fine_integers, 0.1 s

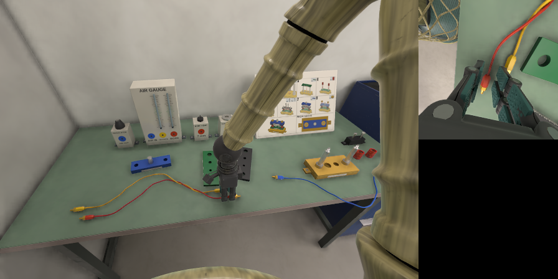R 502 -132 37, 0 -6 -100, 100 -4 0, 26. Base. Camera 135 -12 622, 76 -10 -64, -14 -99 0
50248,-13152,3701,22361,21439,-716,2582,0,0,0

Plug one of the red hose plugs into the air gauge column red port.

50362,-13187,3082,22324,21417,-795,2586,3,0,1
